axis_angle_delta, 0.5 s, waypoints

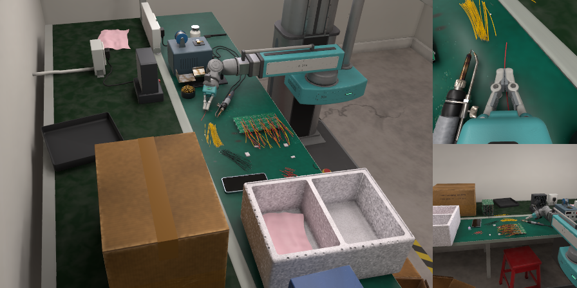R 183 -614 766, 77 -39 -51, -46 -89 0, 0. Camera 1736 -1051 1861, -74 24 -62, 28 96 3

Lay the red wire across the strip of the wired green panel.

position: 1.7 -0.9 0.0; rotation: -0.02 -0.03 -1.00 2.4; gripper: 0.7
